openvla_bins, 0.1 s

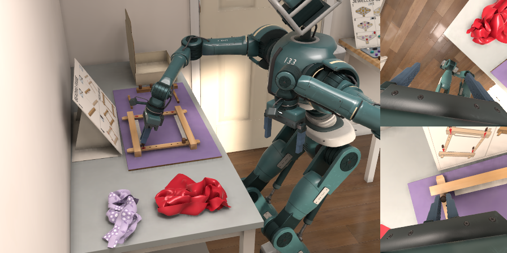R -179 48 1763, -35 85 40, -17 -48 86, 14. L 281 44 1381, 3 87 49, -65 -36 67, 110. Base. Camera 971, -2 -87 -49

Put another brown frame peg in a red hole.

128 129 129 128 128 128 19 128 128 128 128 128 128 255 128 128 128
